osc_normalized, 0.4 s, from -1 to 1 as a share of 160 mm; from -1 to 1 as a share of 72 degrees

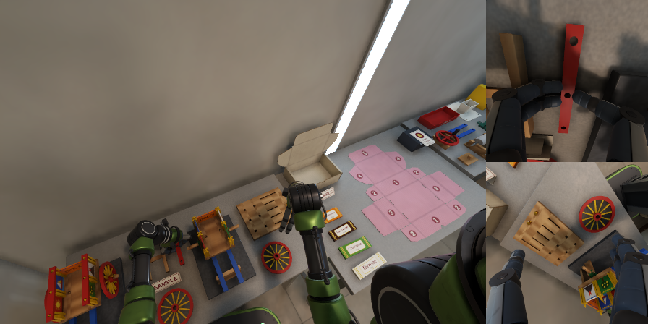R 442 -240 1041, 3 7 -100, -90 43 0, 126, tips 0 -75 145, 12 74 146, -12 74 147. L 461 209 819, 0 0 -100, 26 -97 0, 13, tips 0 16 128, 12 -14 130, -12 -14 130. Base. Head -10 51. Camera 107 -13 1793, 61 -11 -78, -17 -98 0

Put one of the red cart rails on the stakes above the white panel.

[0.000, 0.000, 0.000, 0.000, 0.000, 0.000, -1.00, 0.000, 0.000, 0.000, 0.000, 0.000, 0.000, 0.000, 0.000, 0.000, -0.019, -0.008, 0.265, -0.007, 0.001, 0.000, 1.00, 0.000, 0.000, 0.000, 0.000, 0.000, 0.000, 0.000, 0.000, 0.000, 0.000, 0.000, 0.000, 0.000, 0.000]
